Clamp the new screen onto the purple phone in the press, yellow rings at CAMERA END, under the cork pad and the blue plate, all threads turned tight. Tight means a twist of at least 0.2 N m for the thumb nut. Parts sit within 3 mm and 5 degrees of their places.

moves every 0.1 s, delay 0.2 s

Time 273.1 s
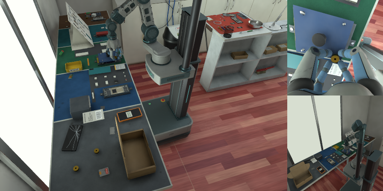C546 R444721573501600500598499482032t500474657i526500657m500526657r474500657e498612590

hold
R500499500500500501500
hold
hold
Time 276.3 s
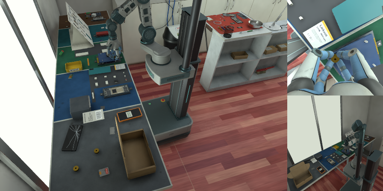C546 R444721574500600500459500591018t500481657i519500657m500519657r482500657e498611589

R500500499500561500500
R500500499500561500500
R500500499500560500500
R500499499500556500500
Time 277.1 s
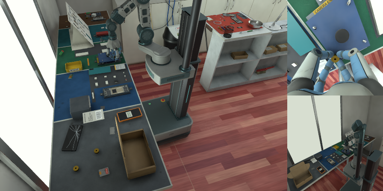C546 R444721573500600500589500546018t500481657i519500657m500518657r482500657e498611586

R500499500500498500500t500516492i476499487m501476486r523499487
R500499500500492500500t500506497i492500496m500491496r508500496
R500500500500472500500t500499500i501500500m500501500r499500500e499501505
R500500500500451500500t500497500i503500500m500503500r497500500
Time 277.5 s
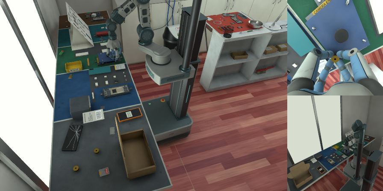C546 R444721573500600500588500547019t500481657i520500657m500519657r482500657e498611586

R500500500500440500500t500496500i504500500m500504500r496500500
R500500499500438500500
R500500500500438500500t500498500
R500500500500438500500m500501500r498500500
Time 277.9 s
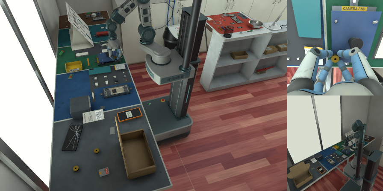C546 R444721573500600500538499593027t500477657i523500657m500523657r478500657e498611588

R500500500500438500500t500499500m500501500
R500500500500437500500i501500500m500502500r498500500
R500500500500437500500t500499500
R500500500500438500500
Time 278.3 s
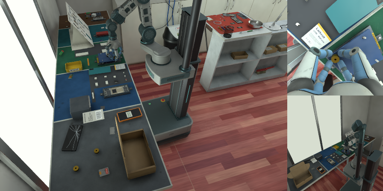C546 R444721573500600501452499588029t500475657i525500657m500524657r476500657e498611589

R500500500500438500500
R500500500500438499500
R500500500500437499500
R500500500500437500500
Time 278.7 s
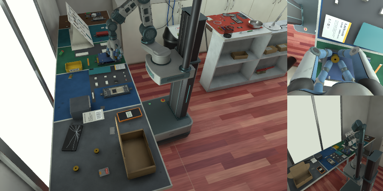C546 R444721573499600500401499517032t500475657i525500658m500525657r475500657e498611589

R500500500500438500500
R500500500500438500500
R500500500500438500500
R500500500500438500500
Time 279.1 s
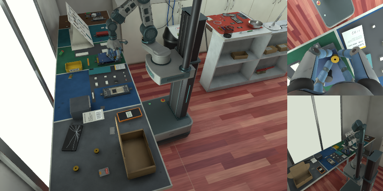C546 R444721573500600500425500433032t500475657i525500658m500525657r475500657e498611590

R500500500500437500500
R500500500500437500500
R500500500500438500500
R500500500500438500500
